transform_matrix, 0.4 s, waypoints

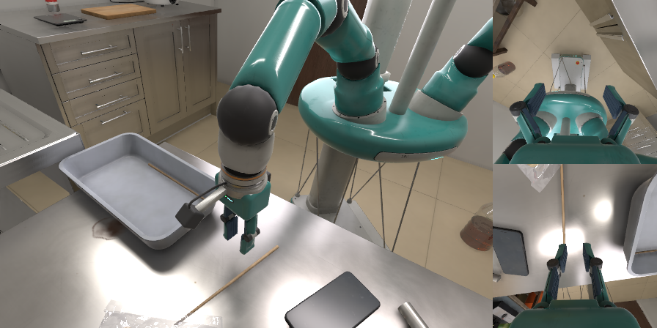R 472 -594 75, -1 0 -100, -83 -56 0, 28. L 438 -37 279, 0 0 -100, 0 -100 0, 96. Camera 769 -666 465, -77 19 -61, 20 98 6
right matrix: 0.564 -0.826 -0.007 0.472 -0.826 -0.564 0.004 -0.594 -0.007 0.003 -1.000 0.075; gripper: 0.028
left matrix: 1.000 0.000 0.000 0.438 0.000 -1.000 -0.001 -0.037 0.000 0.001 -1.000 0.279; gripper: 0.096

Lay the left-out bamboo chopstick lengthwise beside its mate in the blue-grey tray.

right matrix: 0.496 -0.869 0.000 0.499 -0.869 -0.496 0.001 -0.598 -0.001 -0.001 -1.000 0.052
left matrix: 1.000 0.000 0.000 0.438 0.000 -1.000 0.000 -0.037 0.000 0.000 -1.000 0.280
